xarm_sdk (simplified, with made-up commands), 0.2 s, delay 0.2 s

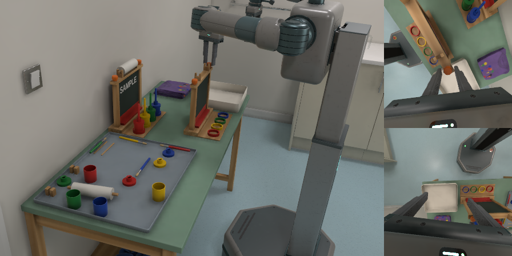R 424 -385 1191, 1 0 -100, 0 100 0, 128. L 584 -211 1062, 0 0 -100, 99 -17 0, 41. Base. Camera -208 1606 1671, 38 -80 -46, -89 -46 6
right.set_servo_cartesian([423.8, -384.9, 1191.1, -179.9, 0.3, 180.0])
right.set_gripper_position(850)
left.set_servo_cartesian([583.9, -210.8, 1062.2, -179.8, 0.3, 80.2])
left.set_gripper_position(272)
base.move(0.0, 0.0, 0.0)

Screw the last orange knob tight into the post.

right.set_servo_cartesian([423.3, -385.1, 1189.5, -179.8, 0.4, 180.0])
left.set_servo_cartesian([583.1, -210.6, 1061.3, -179.8, 0.2, 140.4])
base.move(0.1, -0.1, 0.0)
